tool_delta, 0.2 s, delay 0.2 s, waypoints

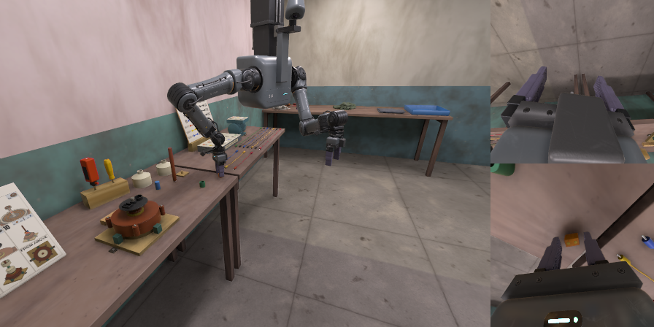R -162 548 1201, 0 100 0, -42 -1 91, 44. L 424 426 1054, 0 100 0, -64 0 -76, 94. Base. Camera 1374, -1 38 93, 100 3 0

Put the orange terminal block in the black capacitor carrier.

R500499502501500500460 L500500501500500501500 B500500500
